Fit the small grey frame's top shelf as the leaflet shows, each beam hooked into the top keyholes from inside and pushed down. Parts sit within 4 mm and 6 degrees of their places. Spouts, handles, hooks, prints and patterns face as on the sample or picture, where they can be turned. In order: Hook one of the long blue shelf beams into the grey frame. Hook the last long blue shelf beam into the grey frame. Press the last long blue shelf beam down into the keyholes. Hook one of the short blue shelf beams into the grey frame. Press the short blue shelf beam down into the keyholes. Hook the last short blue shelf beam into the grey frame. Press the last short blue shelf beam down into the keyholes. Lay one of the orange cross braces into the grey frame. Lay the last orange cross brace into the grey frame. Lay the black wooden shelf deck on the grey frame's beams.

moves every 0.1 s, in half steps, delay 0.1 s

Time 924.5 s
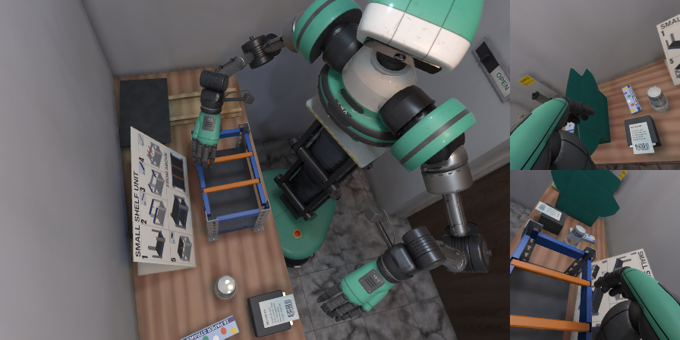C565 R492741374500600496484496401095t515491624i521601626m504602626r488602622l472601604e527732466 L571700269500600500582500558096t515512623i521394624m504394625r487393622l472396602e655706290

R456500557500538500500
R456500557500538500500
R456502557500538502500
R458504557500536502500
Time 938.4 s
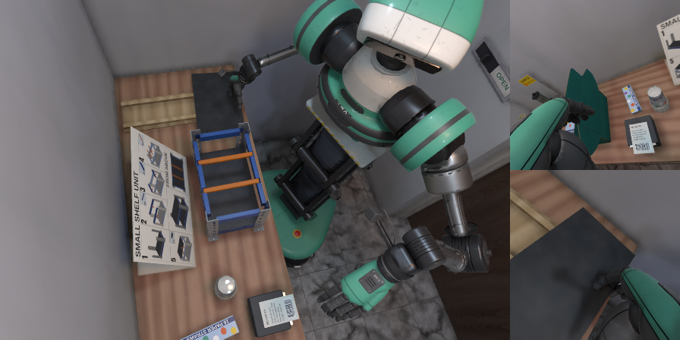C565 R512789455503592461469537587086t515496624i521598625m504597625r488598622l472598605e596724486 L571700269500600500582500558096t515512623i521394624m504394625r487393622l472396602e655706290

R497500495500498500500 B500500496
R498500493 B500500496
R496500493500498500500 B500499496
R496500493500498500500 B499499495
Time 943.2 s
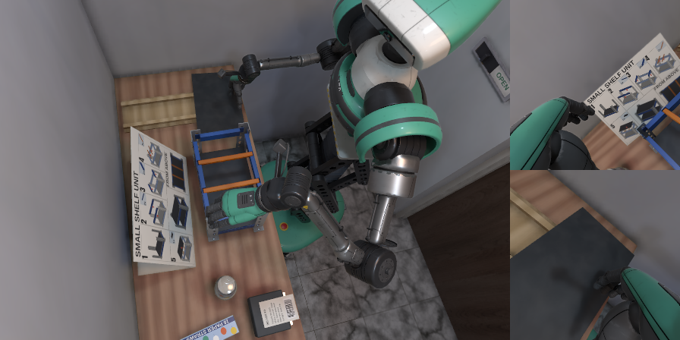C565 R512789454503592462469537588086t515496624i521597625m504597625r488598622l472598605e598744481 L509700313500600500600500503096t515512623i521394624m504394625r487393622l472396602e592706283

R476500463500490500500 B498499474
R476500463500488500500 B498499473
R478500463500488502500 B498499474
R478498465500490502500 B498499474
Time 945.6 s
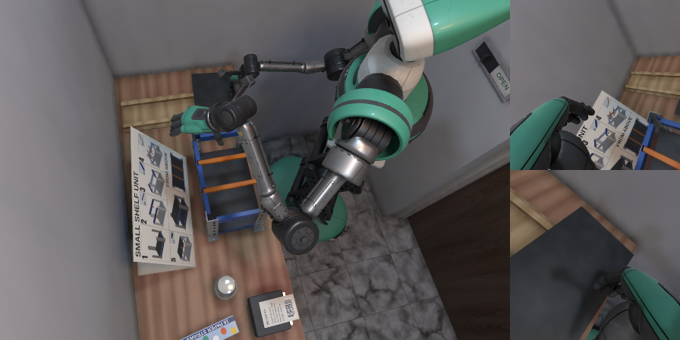C565 R512789455503592462469537588086t515496624i521597625m504597625r488598622l472598605e602742467 L484700365500600500591500459096t515512623i521394624m504394625r487393622l472396602e546706302

R481500470500492500500e481492495 B499499479
R481498470500492500500 B498499479
R483500471500492500500 B498499479
R485500471500492500500 B498500480
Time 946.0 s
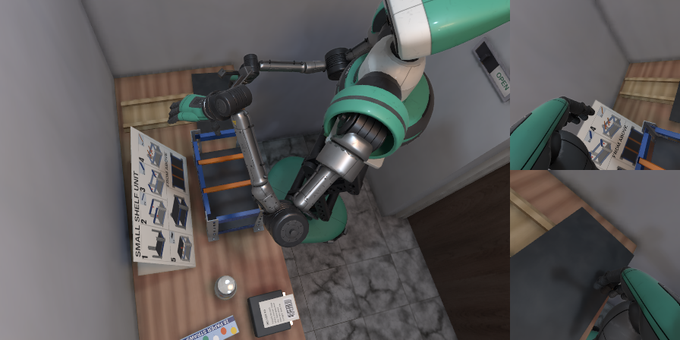C565 R512789455503592462469537587086t515496624i521597625m504597625r488598622l472598605e603740466 L483700373500600500589500454096t515512623i521394624m504394625r487393622l472396602e541706307

R484498473500492500500 B499500481
R484498473500494500500 B499499481
R482498473500494500500 B499499482
R485500478500492500500 B498499482
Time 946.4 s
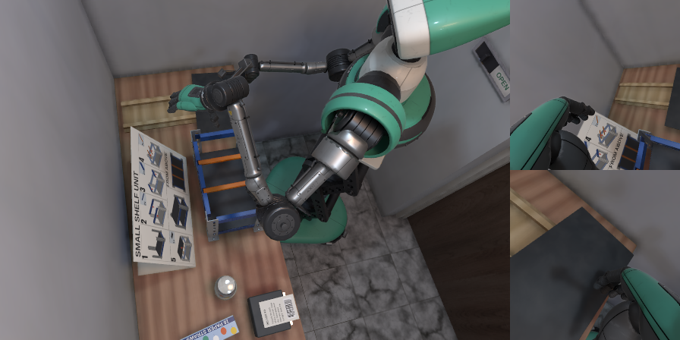C565 R512789454503592462469537588086t515496624i521597625m504597625r488598622l472598605e603739464 L482700381500600500586500449096t515512623i521394624m504394625r487393622l472396602e536706311

R487500478500492500500 B499499483
R488500476500494500500 B499499483
R487498478500494500500 B499500484
R485500478500494500500 B498500485
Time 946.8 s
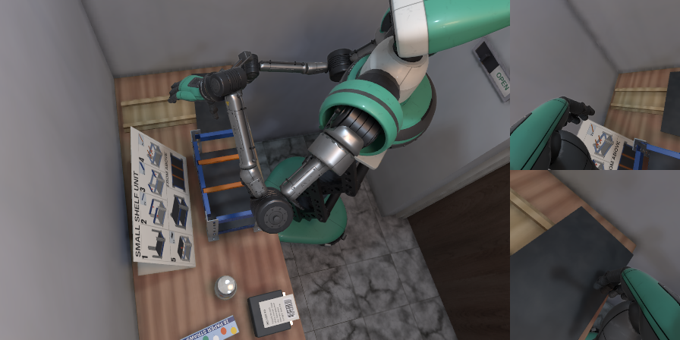C565 R512789455503592462469537588086t515496624i521597625m504597625r488598622l472598605e604737462 L482700387500600500583500444096t515512623i521394624m504394625r487393622l472396602e532706315

R487500480500494500500 B499499486
R488498481500494502500 B499499486
R490498483500494502500 B499500486
R490500483500496500500 B499500487
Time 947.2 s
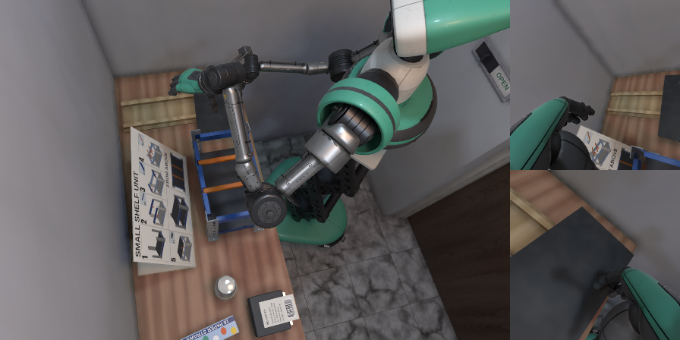C565 R512789455503592462469537587086t515496624i521597625m504597625r488598622l472598605e604736461 L481700393500600500581500441096t515512623i521394624m504394625r487393622l472396602e528706318

R488500482500496500500 B499499488
R488500482500496500500 B499499489
R491500485500496500500 B499500489
R493498488500496500500 B499500490
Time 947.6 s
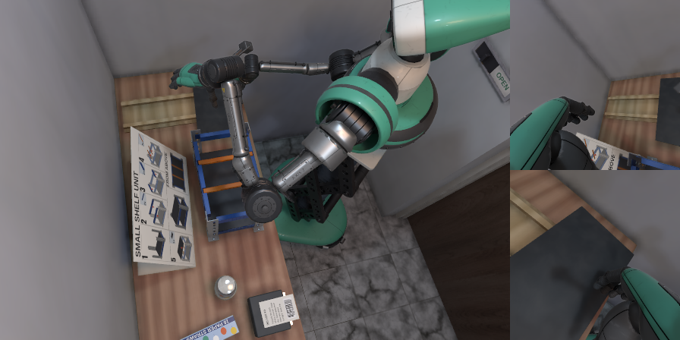C565 R512789455503592462469537588086t515496624i521597625m504597625r488598622l472598605e604735459 L481700397500600500578500438096t515512623i521394624m504394625r487393622l472396602e526706321

R493498488500496500500 B499499490
R491498487500496500500 B500499491
R494500490 B500500492
R494500490500498500500 B500500493
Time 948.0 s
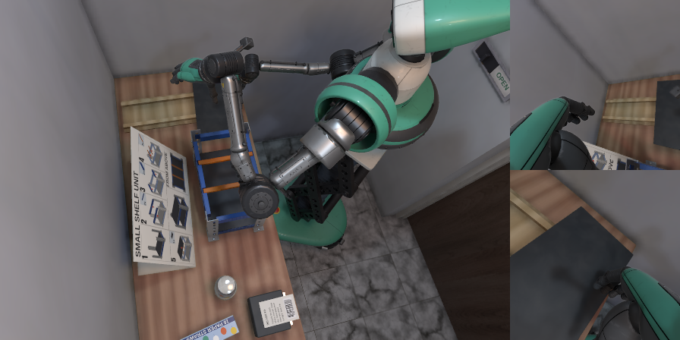C565 R512789455503592462469537588086t515496624i521597625m504597625r488598622l472598605e604734458 L482700401500600500577500436096t515512623i521394624m504394625r487393622l472396602e524706324

R494500490500496500500 B499500494
R494498490 B499500495
R498500493 B499500495
R498500493 B500500495
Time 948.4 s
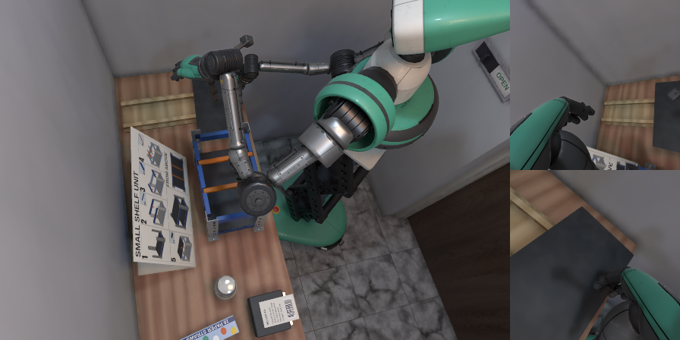C565 R512789455503592462469537588086t515496624i521597625m504597625r488598622l472598605e604733457 L482700403500600500576500434096t515512623i521394624m504394625r487393622l472396602e522706325

R497500495500498500500 B500500496
B500500497
R498500500
hold
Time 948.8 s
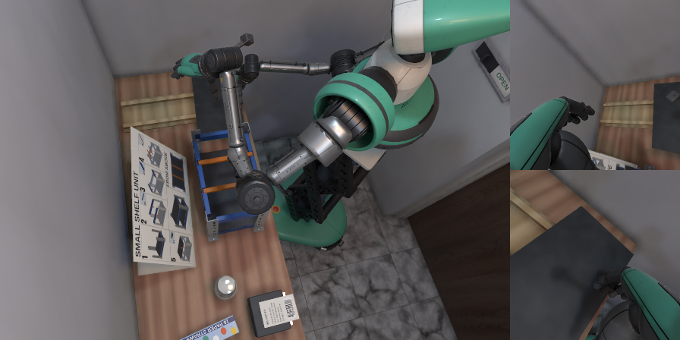C565 R512789455503592462469537588086t515496624i521597625m504597625r488598622l472598605e604733457 L482700405500600500575500434096t515512623i521394624m504394625r487393622l472396602e522706327

R500498498
hold
hold
hold
R502478500500500506500e509506513 L497520512503504505500t500495501i500505501m500506500r500506500l500504502
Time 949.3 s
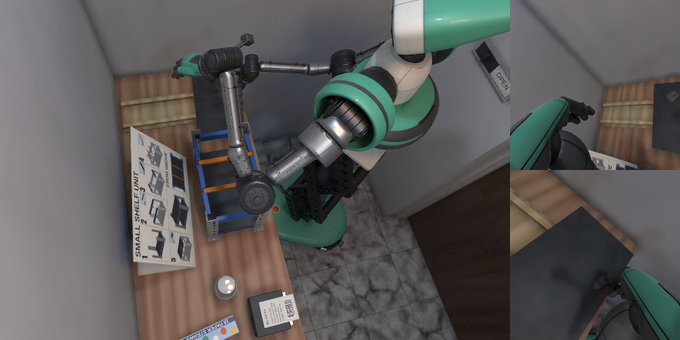C565 R512789455503592462469537588086t515496624i521597625m504597625r488598622l472598605e604732457 L482700405500600500575500434096t515512623i521394624m504394625r487393622l472396602e521706327

R504454501501500511500e517508529 L494542525506510510500t500489501i500511501m500511500r500511500l500508504
R510434501499500510500e520506542 L490564539511514515500t500489501i500512501m500512500r500512500l500507504
R521432499500500508500e520502551 L488578548513518520500t500488500i500512500m500512500r500512500l500505502
R540474498498500500500e525500556 L485586552513520522500t500488500i500511500m500512500r500512500l501506503
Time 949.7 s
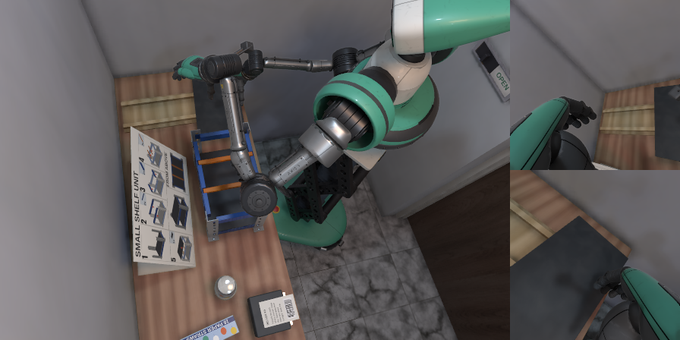C565 R513781455498593463467535588086t515496624i521597625m504597625r488598622l472598605e607734462 L480708410494600504570507429082t515502624i521405626m504404625r488404622l472402606e525712327

R554526497498500491500e529504547 L484588554513520522500t500488500i500511500m500512500r500512500l501507503
R550556498499500487500e529510522 L484590556512520518500t500488500i500511500m500512500r500512500l500511502
R536562497498498491500e524512504 L482590555509520513500t500489500i500510500m500511500r500510500l500514501
R521552497 L480588555505522503500i500504499m500502499r500505500
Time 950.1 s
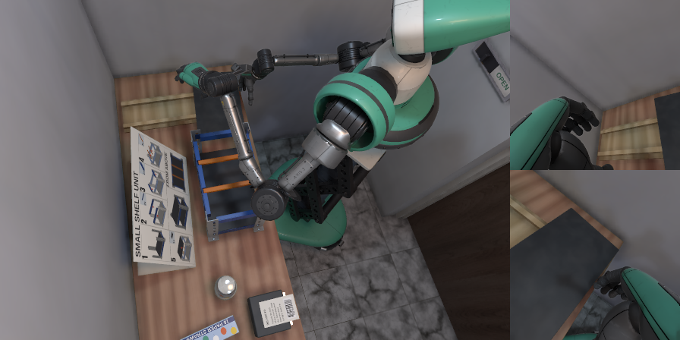C565 R522783454501593462469536588086t515496624i521597625m504597625r488598622l472598605e613735471 L476727421481597515557523421053t515488624i521419626m504419625r488419622l473412609e535723327

R514540502499500498500 L479588557501522496500t500502500i500502500m500501500l500499500
R506522501 L479588559496520491500t500499500i500502500m500502500r500502500l500501500
L478590560495520488500t501490498i500506499l500504500
L480588561493520486500t500498500i500501500m500501500l500501500e475514572
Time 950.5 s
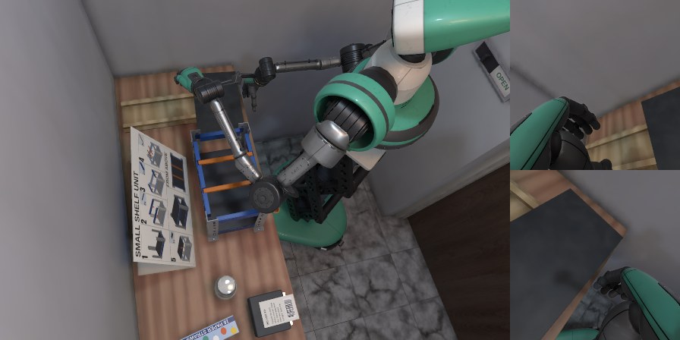C565 R526792454503592461469538587086t515496624i521597625m504597625r488598622l472598605e616737470 L472746433485597518545523414044t515483625i521425625m504424625r488424622l472419609e533726334

L481588559492520483500t500494499i500503500m500502500l500502500e475512580
L482590555490518483500t499504501i500498501m500501500e476508585
L483594551490516483500
L484596545491512485500i500498500m500499500
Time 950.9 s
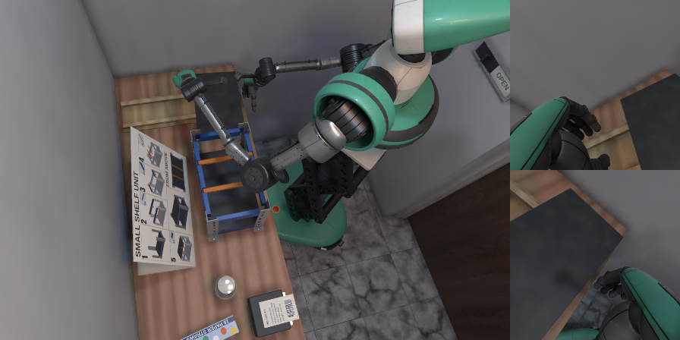C565 R526792454503592461469538587086t515496624i521597625m504597625r488598622l472598605e616737470 L468765444499599513535512407034t515477624i521428625m504427625r488426622l472423609e528728351

L485594542493510488500t500501500
L489588534494506490500
L492578525496504493500
L496562515
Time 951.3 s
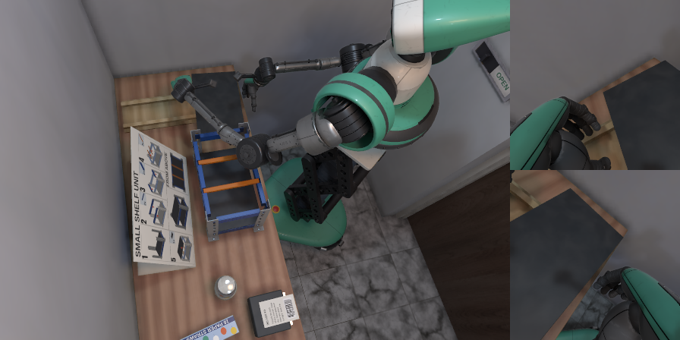C565 R526792454503592461469538587086t515496624i521597625m504597625r488598622l472598605e616737470 L465785453510599507529504404039t515480624i521426625m504426625r488426622l472424609e525727369

L497544512
L499524506
hold
hold
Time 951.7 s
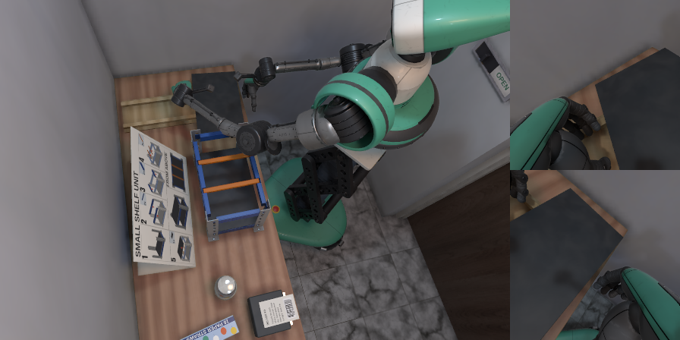C565 R526792454503592461469538587086t515496624i521597625m504597625r488598622l472598605e616737470 L464795455511599506528502404039t515480624i521426625m504426625r488426622l472424609e525726377

hold
R502516499502500500500 L493516496500498500500
R503532497 L487532495
R503536497 L491538496
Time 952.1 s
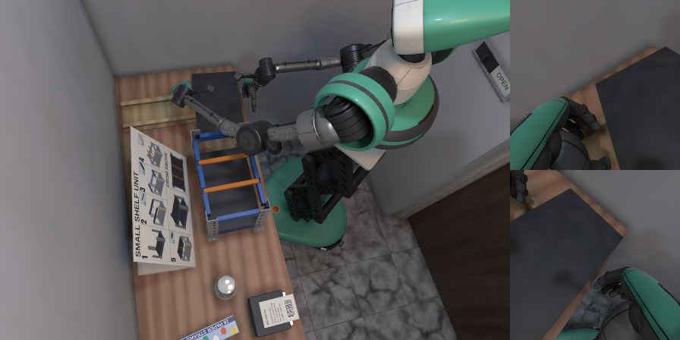C565 R526793454503592462469537587086t515496624i521597625m504597625r488598622l472598605e616737470 L463796455511599506529503404039t515480624i521426625m504426625r488426622l472424609e525726378

R500532500500500502500 L500532502
R496522501 L506522501
R492510498 L510510502
R486502497 L515506500
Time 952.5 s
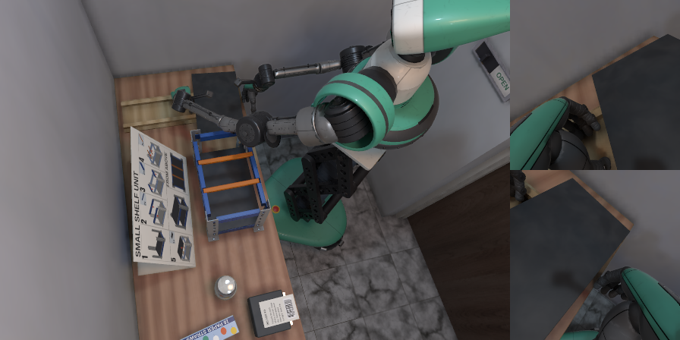C565 R526800454502592462469537587086t515496624i521597625m504597625r488598622l472598605e616737468 L463803455511599506529503404039t515480624i521426625m504426625r488426622l472424609e525724383

R483500496 L518504501
R482500497e480488499 L518502503
R484498500e482488506 L516502502
R488494499e487490509 L514498503
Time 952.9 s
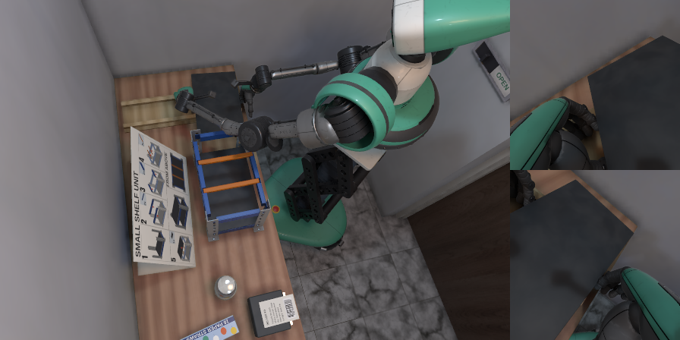C565 R523800453502593462469537588086t515496624i519597626m504597625r488598622l472598605e613736467 L465804455510599506529503404038t513480624i521426625m504426625r488426622l472424609e526726381

R493492496e491492510 L512494503t504501500
R495480497i503502500e495494511 L508484502
R495470497i506502500 L508476502500500500500t506502500i502501500
R494464499 L508470502t506502501
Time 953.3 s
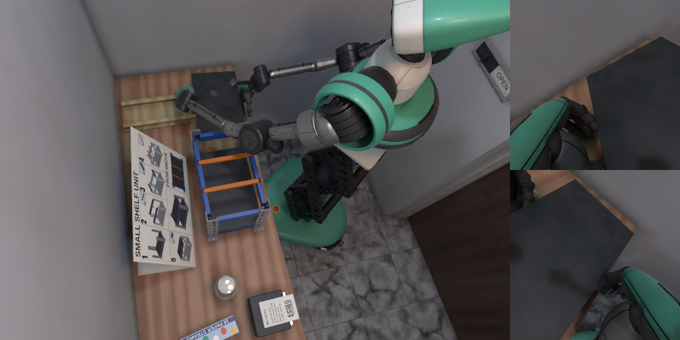C565 R522799453503593462470537588086t515496624i517596625m504597625r488598622l472598605e612734469 L466802455510599506530503405039t512479624i520426625m504426625r488426622l472424609e527727378

R494462499i507502499 L508468502t507502501i502501500
R493472496i506503499 L508478502
Li502500500
R493494496i507502500 L509498504t507501500
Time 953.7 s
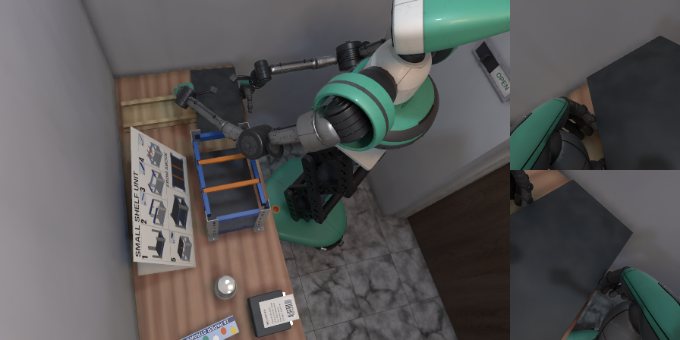C565 R522793453503593462470537588086t515496624i518597625m504597625r488598622l472598605e612734470 L466797454510599506530503405039t513481624i520426625m504426625r488426622l472424609e527728375

hold
R493490496 L509496504t507500500i502500500
R493476496i508502501 L510482502
R493460496i508501501 L510464502
R493442496i509501500 L510446502
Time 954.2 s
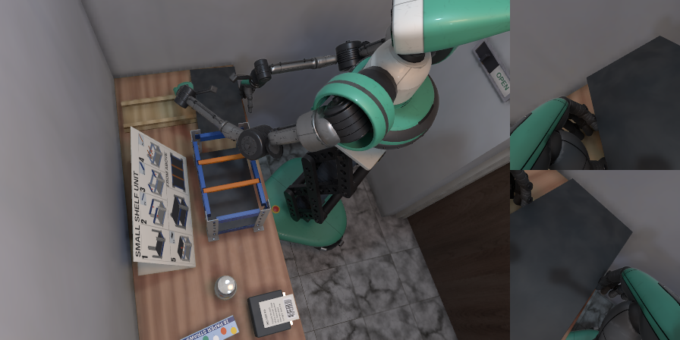C565 R522792453503593462471537588087t515496624i518598625m504597625r488598622l472598605e612734471 L466795455510599506530503405039t514480624i521426625m504426625r488426622l472424609e526728374

R491426496i509500500 L510432502t507501500
R489412495i509501500 L507420504499500498500
R487406495i509501500e478478515 L505412503
R483404494e471472517 L501408502
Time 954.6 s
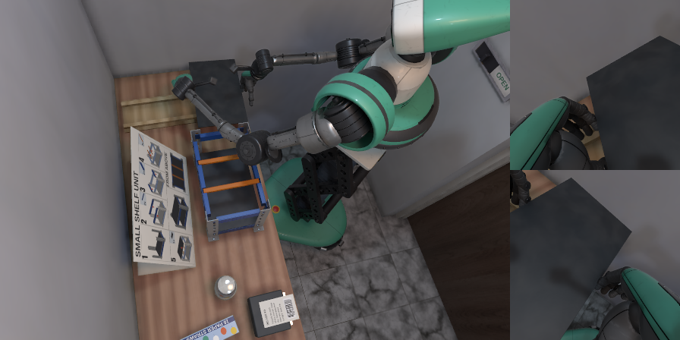C565 R522779453503593462471537588086t515496624i520597625m504597625r488598622l472598605e611733472 L465782454510599505530502405039t514480624i521426625m504426625r488426622l472424609e525727369

R479402493i509501500e464458528 L498410501t508500501
R475402492i509502500e457444540 L496412501
R473402491e455430546 L494408500
R473404491e456422544 L494410500
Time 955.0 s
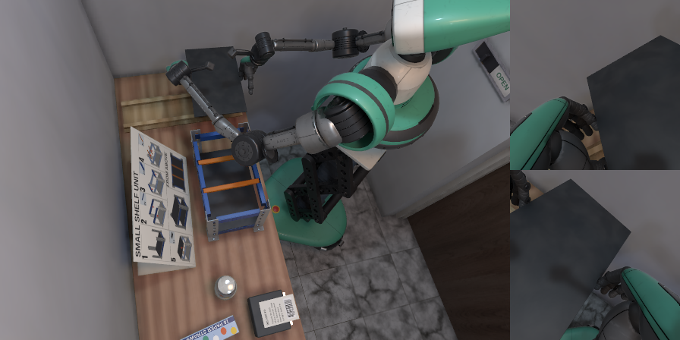C565 R520760453503593463471537589086t515496624i521597626m504597625r488598622l472598605e604725478 L463763454510599505530502405039t514480625i521426625m504426625r488426622l472424609e521723367

R475404492e459418539 L496408501t509501500
R477410492e463420532 L498414501i501500501
R478416490e469422525 L498422501
R482430491i510502499e477434517 L500436502
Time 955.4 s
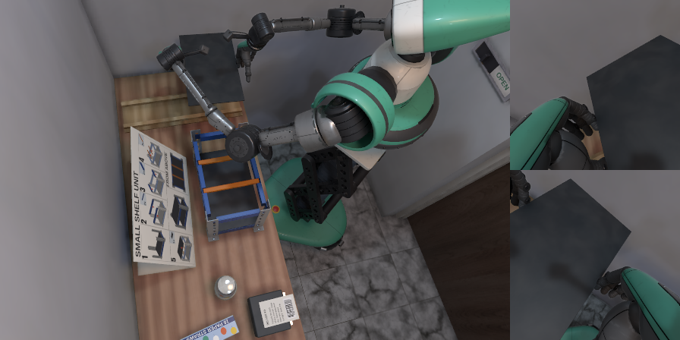C565 R516742452503593463472536589086t515496624i520597626m504597625r488598622l472598605e596709486 L459745453510599505530502405039t514480625i521426625m504426625r488426622l472424609e516717368

R483448494e484448513 L503452503t510500500i502501500
R489470495e492470508 L509472504
hold
Lt510500500
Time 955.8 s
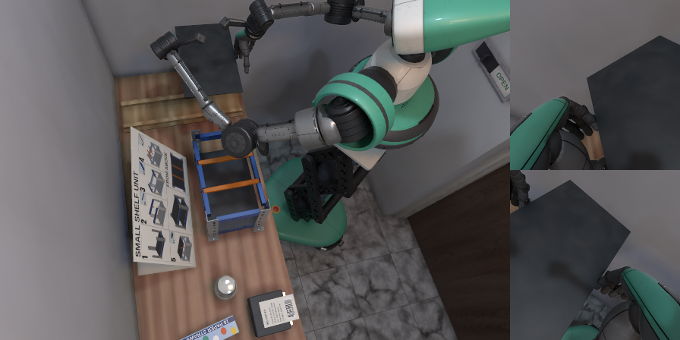C565 R514731452503593463472537589086t515496624i521597625m504597625r488598622l472598605e592698489 L458735452510599505530502405039t514480624i521426626m504426625r488426622l472424609e513713369

Li502501499
Lt511500500
hold
Li502500500 B499501500
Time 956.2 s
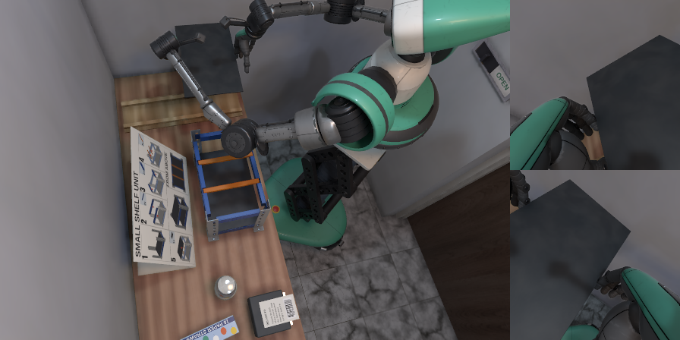C565 R514731452503593463472537589086t515496624i521597625m504597625r488598622l472598605e592698489 L458735452510599505530502405039t514480624i521426625m504426625r488426622l472424609e513713369

B498502500
B497502500
Ri510502500 Lt511501500 B497503500
B496504501
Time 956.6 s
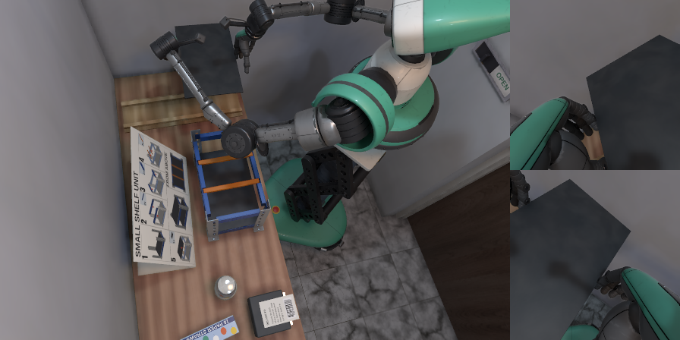C565 R514731451503593463472537589086t515496624i521597625m504597625r488598622l472598605e592698488 L458735451510599505530502405039t514480624i521426625m504426625r488426622l472424609e513713368

B495504501
R491496494 Lt512501499 B494504501
L513498505 B494505500
Lt512500500 B494506500
